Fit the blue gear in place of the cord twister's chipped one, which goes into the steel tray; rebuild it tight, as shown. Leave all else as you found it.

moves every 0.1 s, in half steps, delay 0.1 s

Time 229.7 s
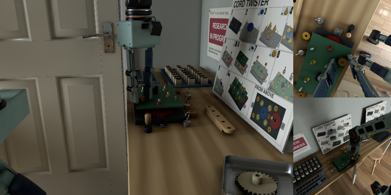C518 R492550416500600499433500425034e421430404

R500500500502388500500
R500500500500388500500
R500500500500388498500
R500500500500390498500
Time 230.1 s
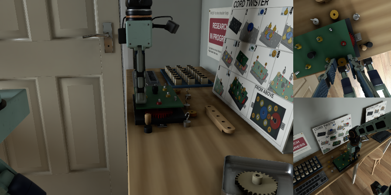C518 R492550416500600500522500403034e421430402

R500500498500390500500
R500500500500390500500
R500500500500388500500
R500500500500390500500
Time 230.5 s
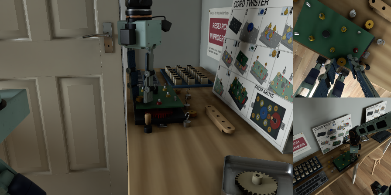C518 R492550416500600500583500444034e422430400

R500500500500392500500
R500500500502390500500
R500500500502388498500
R500500500500390498500
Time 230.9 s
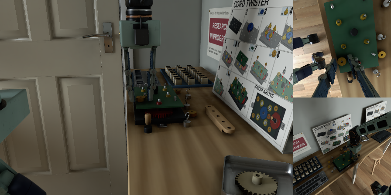C518 R492550416500600500597500523034e423430398

R498500500500388498500
R500500500500388500500
R500500498500406500479
R500500500500448500500
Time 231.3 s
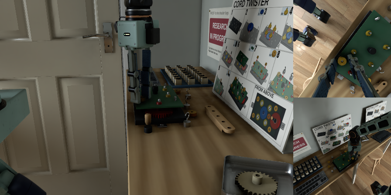C518 R492550416500600500549500587034e423430395

hold
hold
hold
hold
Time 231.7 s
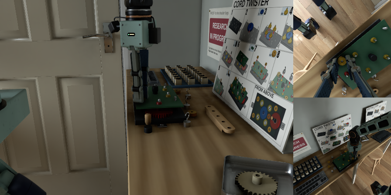C518 R492550416500600500536500593022e423431394

R500500500500518500500
R500500500500560500500
R500500500500596500500
R500500500500610500500
